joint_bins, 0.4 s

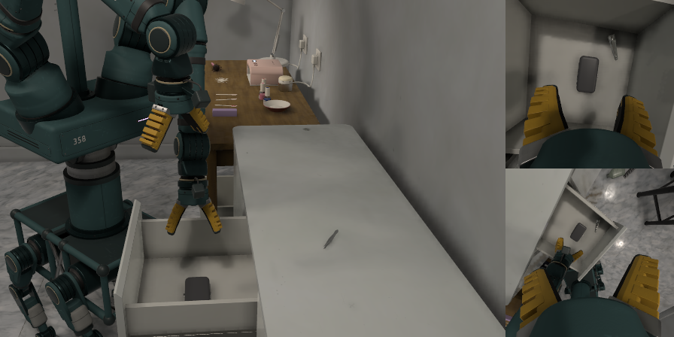R joints -9 37 -7 89 -19 57 15, 601 -172 983, 0 0 -100, 0 -100 0, 87. L joints -26 71 -11 100 -6 -2 -18, 536 -72 711, 24 -24 -94, -71 -70 0, 73. Torso joints 75. Camera 1301 -801 1363, -57 70 -42, 77 64 2

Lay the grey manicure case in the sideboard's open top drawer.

128 128 128 128 128 128 128 254 117 93 126 149 129 144 130 212 128
